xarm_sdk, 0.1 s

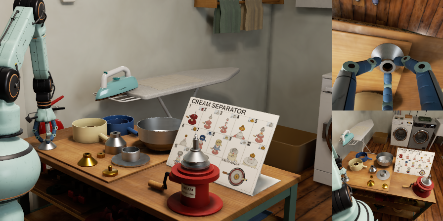R 321 278 49, 0 1 -100, 34 94 1, 31, tips 0 -23 147, 20 11 147, -21 12 147. Base. Camera -715 -1511 721, 68 68 -26, 71 -71 0
arm.set_servo_cartesian([321.5, 278.5, 48.8, 179.4, 0.1, 160.0])
arm.set_gripper_position(185)
arm.move_thumb(0.0, -23.1, 146.6)
arm.move_index(19.8, 11.4, 146.8)
arm.move_middle(-21.0, 12.4, 146.7)
base.move(0.0, 0.0, 0.0)

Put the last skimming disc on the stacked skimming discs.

arm.set_servo_cartesian([321.5, 277.8, 49.6, 179.4, 0.1, 159.9])
arm.set_gripper_position(90)
arm.move_thumb(0.0, -15.5, 143.8)
arm.move_index(10.9, 6.1, 143.6)
arm.move_middle(-14.1, 8.4, 142.9)
